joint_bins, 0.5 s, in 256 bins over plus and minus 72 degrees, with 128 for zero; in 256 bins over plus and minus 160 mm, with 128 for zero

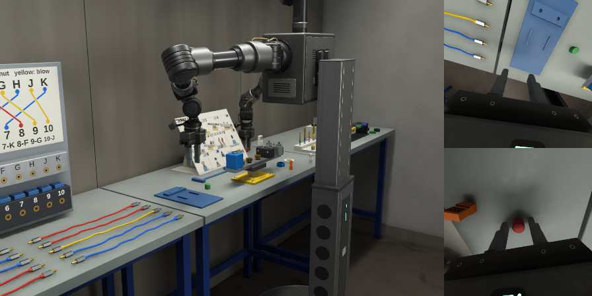R joints 71 34 -126 45 -44 18 -66, 563 -487 15, 0 0 -100, -1 -100 0, 41. L joints 92 73 -122 134 -67 -20 -34, 301 420 177, 0 0 -100, -1 -100 0, 41. Torso joints 933. Base. Camera -697 1824 613, 51 -83 -22, -85 -52 -1

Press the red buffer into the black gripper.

128 128 128 127 128 128 128 5 128 128 128 128 128 128 128 95 128 128 128 128
